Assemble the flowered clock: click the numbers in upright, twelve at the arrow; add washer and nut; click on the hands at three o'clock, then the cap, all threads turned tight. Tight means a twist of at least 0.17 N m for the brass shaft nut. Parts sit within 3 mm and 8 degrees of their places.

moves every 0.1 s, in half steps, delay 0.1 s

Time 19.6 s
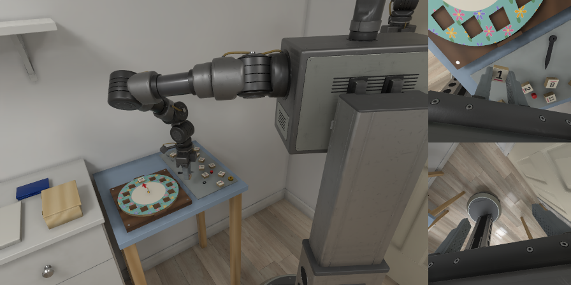C530 R675571525500600501600500503110e709491473 L462672476500600500523500597025e430564440

L382500531500568500500
L383504530501568502500
L391516528501564502500
L404530525501556502500
L426536519501544502500
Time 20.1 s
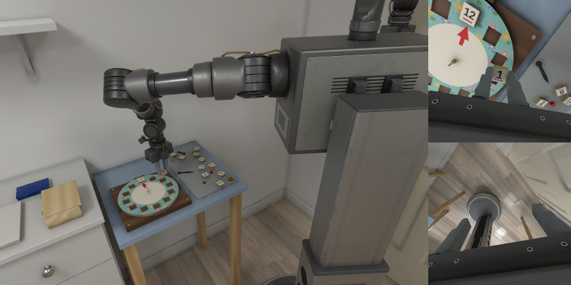C530 R675571525500600501600500503110e709491473 L434672483501600500571500571025e429561437

L448532514501532502500
L473520506501518502500e504508519
Le501498511
hold
L502498499
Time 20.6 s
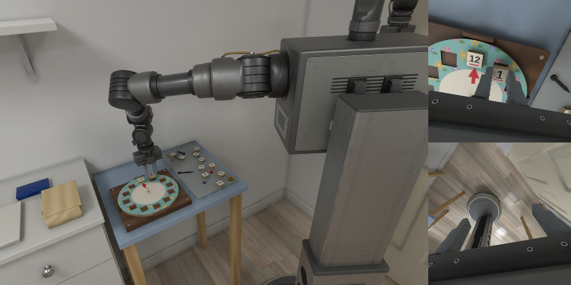C530 R675571525500600500600500503110e709491473 L423678486500600500585500552025e431564443

hold
L500502500
L500508500
L502510499
L503510501
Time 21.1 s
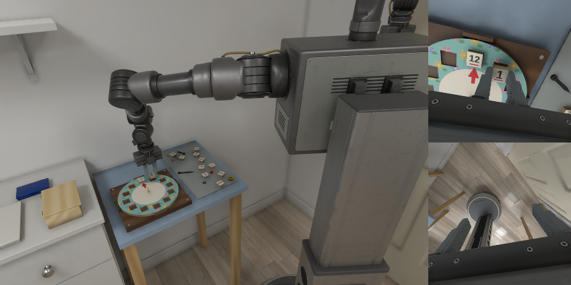C530 R675571525500600501600500503110e709491473 L423678486500600500585500552025e431564443

L503510501
L500510500
L499512498
L499514498
L500516500
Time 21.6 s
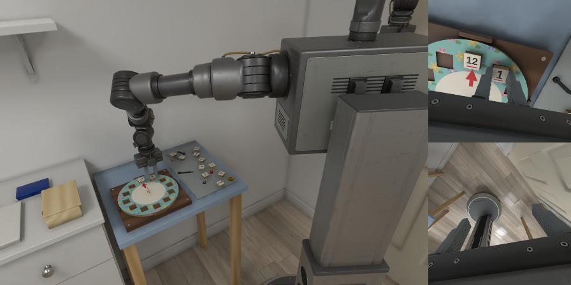C530 R675571525500600501600500503110e709491473 L423681486500600500585500552025e431566445

L500516500
L500518500
hold
L500514500
L500506500
